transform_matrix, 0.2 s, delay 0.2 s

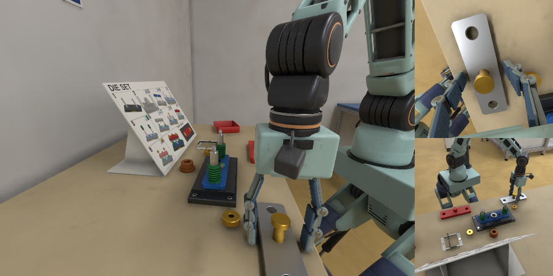R 431 229 24, 0 0 -100, 97 -23 0, 75. Base. Camera 565 467 272, -7 -95 -30, -100 7 -1
matrix: 0.235 0.972 -0.002 0.431 0.972 -0.235 -0.002 0.229 -0.002 -0.001 -1.000 0.024; gripper: 0.075
base: 0.000 0.000 0.000

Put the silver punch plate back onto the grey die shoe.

matrix: 0.235 0.972 0.000 0.431 0.972 -0.235 -0.001 0.229 0.000 0.000 -1.000 0.023; gripper: 0.035
